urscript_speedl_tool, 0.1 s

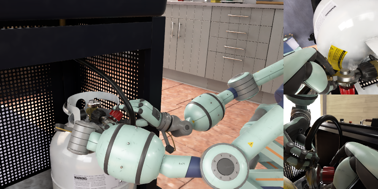R -65 354 823, -98 11 16, -18 -86 -48, 33, tips 15 13 124, 15 80 125, 7 43 69, -10 42 61. L -73 379 773, 28 -16 95, -15 -98 -12, 12, tips 15 -35 124, 21 -63 125, 4 -61 126, -13 -57 122. Camera 922, 1 32 95, 100 -3 0

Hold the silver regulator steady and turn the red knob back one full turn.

speedl(in_tool([0.000, 0.000, 0.000, 0.03, 0.02, 0.01]), a=5) # right
rq_move(169) # right
set_thumb([0.000, 0.000, 0.000]) # right
set_index([0.000, 0.000, 0.000]) # right
set_middle([0.000, 0.000, 0.000]) # right
set_ring([0.000, 0.000, 0.000]) # right
speedl(in_tool([0.000, 0.000, 0.000, 0.00, 0.00, 0.00]), a=5) # left
rq_move(254) # left
set_thumb([0.000, 0.000, 0.000]) # left
set_index([0.000, 0.000, 0.000]) # left
set_middle([0.000, 0.000, 0.000]) # left
set_ring([0.000, 0.000, 0.000]) # left
